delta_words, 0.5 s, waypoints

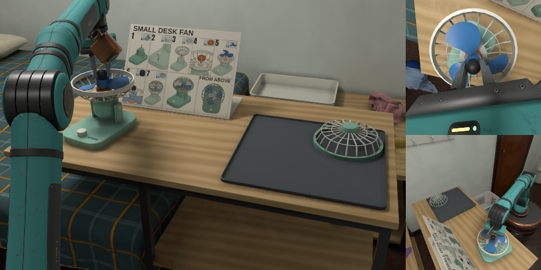R -329 533 1374, 0 100 0, 98 0 21, 30. Base. Camera 1506, -1 49 87, 100 2 0

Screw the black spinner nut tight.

R up 1 ccw 11 open 15 B500500500
